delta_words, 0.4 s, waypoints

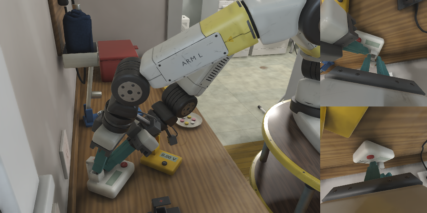R -129 509 543, -72 61 -33, 41 0 -91, 0. L -137 467 505, -34 93 12, -32 1 -95, 21. Camera 1410, 1 51 86, 100 -2 0

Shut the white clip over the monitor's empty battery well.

R right 4 down 19 away 3 tipaway 1 tipright 2 L left 1 down 13 away 1 tipnear 1 tipright 1 close 6
